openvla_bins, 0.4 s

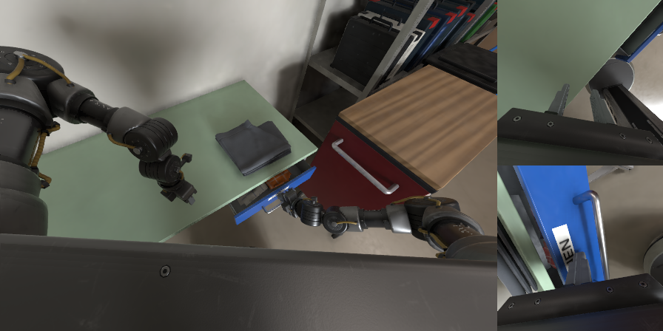R 148 147 819, -38 -12 92, 38 88 28, 0. L -219 113 612, 0 53 85, 84 46 -28, 40. Base. Head 3 58. Camera 1511, 0 -53 -85

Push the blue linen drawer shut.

117 113 137 128 128 128 0 128 128 128 128 128 128 93 128 128 128 128 128
